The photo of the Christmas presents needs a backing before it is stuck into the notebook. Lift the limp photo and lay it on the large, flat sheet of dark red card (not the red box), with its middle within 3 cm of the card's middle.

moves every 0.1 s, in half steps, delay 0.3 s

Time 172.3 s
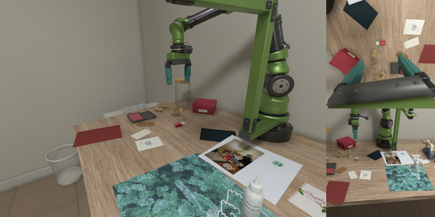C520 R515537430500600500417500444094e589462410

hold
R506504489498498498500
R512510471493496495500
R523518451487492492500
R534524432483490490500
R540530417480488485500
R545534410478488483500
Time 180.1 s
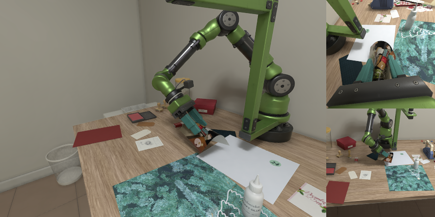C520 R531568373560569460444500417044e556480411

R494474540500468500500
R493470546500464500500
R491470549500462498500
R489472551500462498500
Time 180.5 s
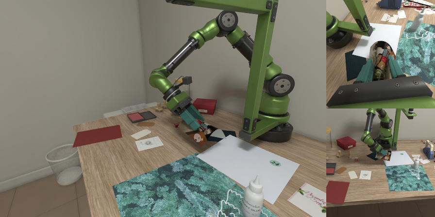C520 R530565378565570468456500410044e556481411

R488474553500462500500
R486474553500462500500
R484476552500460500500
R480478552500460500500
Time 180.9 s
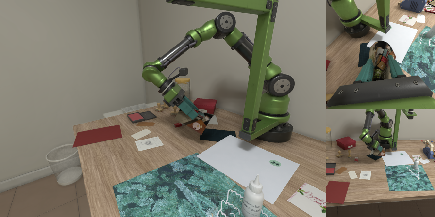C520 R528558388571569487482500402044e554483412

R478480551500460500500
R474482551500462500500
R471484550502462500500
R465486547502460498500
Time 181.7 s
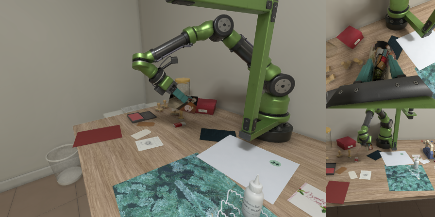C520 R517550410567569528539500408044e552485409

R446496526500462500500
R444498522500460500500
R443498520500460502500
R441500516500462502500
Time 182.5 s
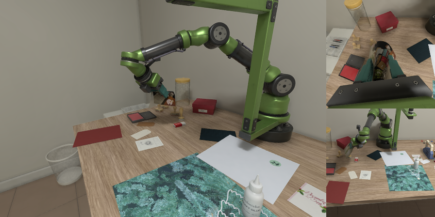C520 R494548421540569560583500444044e546492403

R439504501500460502500e488516510
R439506501500460502500e491514507
R439506499500462502500e492514501
R438508497500462500500e492514501
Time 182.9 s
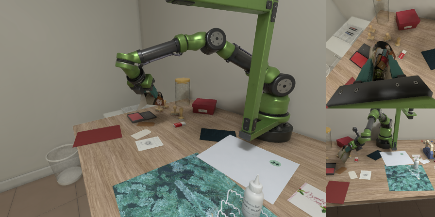C520 R481549422522569568595499469044e543496402

R438508495500462500500
R440508493500462500500
R441508491500460502500
R441510489500460502500
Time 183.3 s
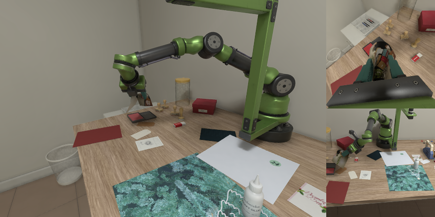C520 R468550422502569572600500498044e541499402

R441512487500462500500
R441512487500462500500
R441514487500462500500
R441516487500460502500
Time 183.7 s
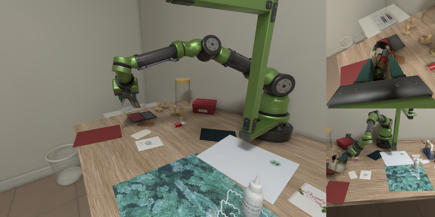C520 R456552420481569569596500526044e540502403

R441516485500460502500
R442520484500462500500
R440528483500462500500
R438538483500462500500
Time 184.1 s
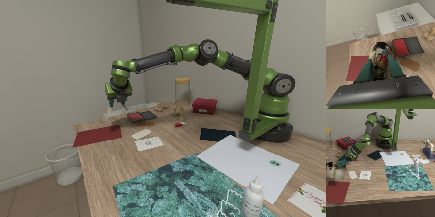C520 R443555417462569561585500553044e538505405

R440546483500462500500
R454558485500470502500
R469564489500478502500
R481562493e491546505
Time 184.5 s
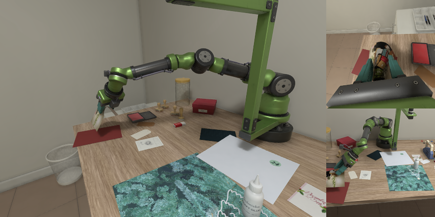C520 R430562414447570549567499574044e536513406

R490556497500496500500
R496548499
R496540499
R498534500
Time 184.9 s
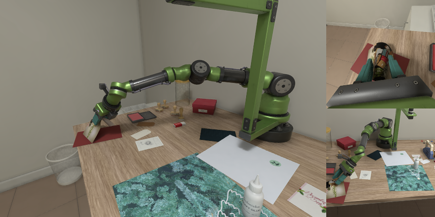C520 R424575411441569541557500582044e533523406

R500530500
R500526500
R500520500
R500512500
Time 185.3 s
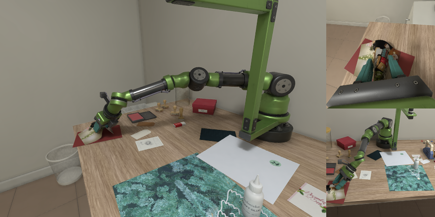C520 R423584411441569541556500583044e532529405

hold
hold
hold
R500502500500500500540
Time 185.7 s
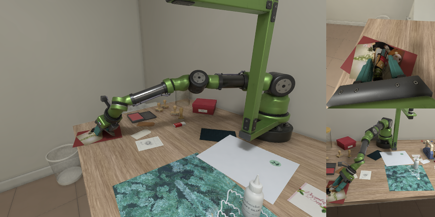C520 R423587411441569541556500583045e532532404

R500502500500500500540
R500502500500500500540
R502500500500500500540
R502500500500500500540
R500500500500500500538
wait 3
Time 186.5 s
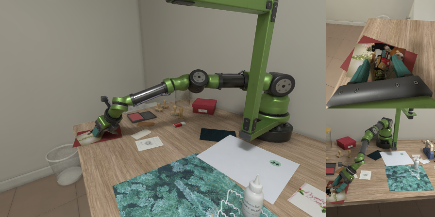C520 R424587411441569541556500583071e532531405

hold
R500490500
R504476499
R509460495
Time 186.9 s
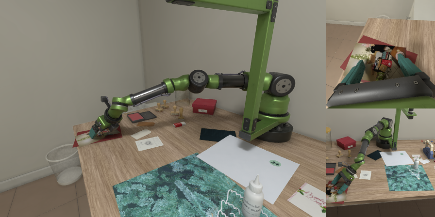C520 R423587411441569541556500583094e532532405

R516446490
R525440483
R529440480
R529448480
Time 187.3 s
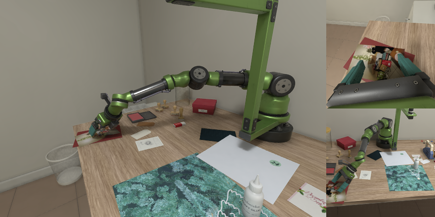C520 R424583411440569541556500583094e532527406

R525462481e514458512
R518478488
R509490495
hold
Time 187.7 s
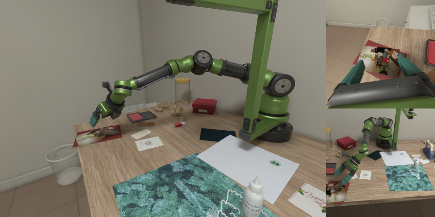C520 R430570407440569541556500583094e536513409

hold
hold
hold
hold
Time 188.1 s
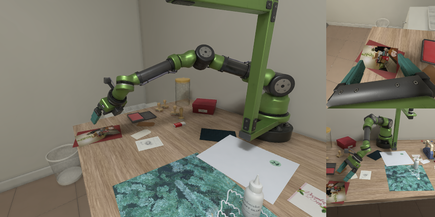C520 R432567405441569541556500583094e537509410

hold
hold
hold
hold
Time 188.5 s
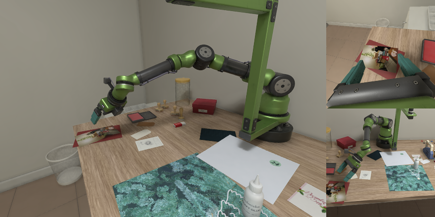C520 R432567405441569541556500583094e537509410

hold
hold
hold
hold
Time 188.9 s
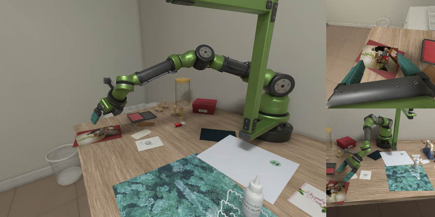C520 R432567405441569541556500583094e537509410

done
